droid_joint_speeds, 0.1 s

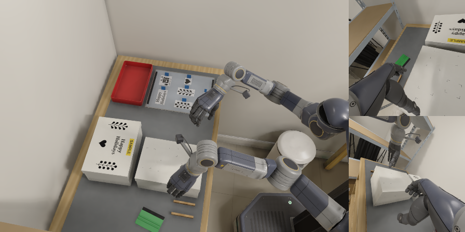R joints 64 66 -49 90 91 -78 -25, 535 -280 191, 20 28 -94, 73 60 34, 62, tips 15 8 124, 21 85 125, 4 86 125, -12 86 122, -27 88 109. L joints -47 88 56 47 -72 -91 51, 628 -37 167, -7 -34 -94, -71 -64 29, 96, tips 15 12 123, 21 -106 124, 4 -106 125, -13 -107 122, -28 -104 102. Torso joints 523. Base. Camera 650 366 1209, 1 -55 -84, -100 -2 1

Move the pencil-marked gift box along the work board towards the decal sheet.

[-0.64, -0.01, 0.16, -0.88, 0.32, 0.12, -1.01, 0.35, 0.000, 0.000, 0.000, 0.000, 0.000, 0.000, 0.000, 0.000, 0.000, 0.000, 0.000, 0.000, 0.000, 0.000, 0.000, 0.13, 0.00, 0.03, -0.24, 0.02, 0.08, 0.33, 0.00, 0.000, 0.000, 0.000, 0.000, 0.000, 0.000, 0.000, 0.000, 0.000, 0.000, 0.000, 0.000, 0.000, 0.000, 0.000, 0.001, 0.000, 0.000, 0.00]
